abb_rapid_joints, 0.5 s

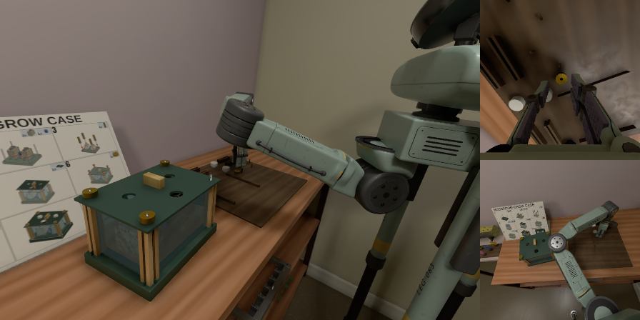R joints -19 108 87 97 72 91 48, 663 -269 69, 0 0 -100, -80 60 0, 37. Torso joints 617. Base. Camera 401 586 395, 27 -90 -34, -94 -32 11
MoveAbsJ [-18.8,107.6,86.5,97.0,71.9,91.2,48.3], vmax, fine, tool0;
g_MoveTo 37.1;
Set_torso [617.3];
Set_base [0.0,0.0,0.0];

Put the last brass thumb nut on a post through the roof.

MoveAbsJ [-18.9,107.2,87.3,98.0,72.9,90.5,48.2], vmax, fine, tool0;
Set_base [-0.1,0.1,0.0];
